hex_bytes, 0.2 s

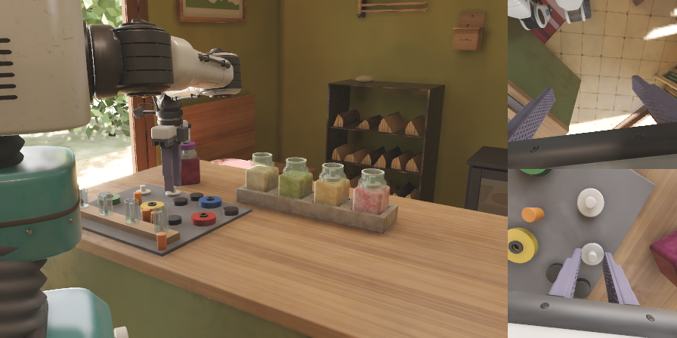R -220 399 1286, 0 100 0, 28 0 96, 36. L -668 150 840, 0 100 0, -94 0 -34, 128. Base. Camera 439, 0 27 96, 100 0 0

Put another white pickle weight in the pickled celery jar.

801801804800800800EAA800800800800800800000800800800
